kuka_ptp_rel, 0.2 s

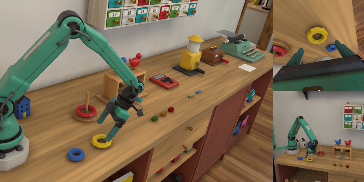R joints -17 34 102 72 0, 351 109 949, -45 -14 -88, 30 -96 0, 106. Camera 300 -848 1636, 14 88 -46, 98 -7 16

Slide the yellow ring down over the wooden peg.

PTP_REL {A1 0.05, A2 2.01, A3 0.80, A4 -2.81, A5 -0.04}
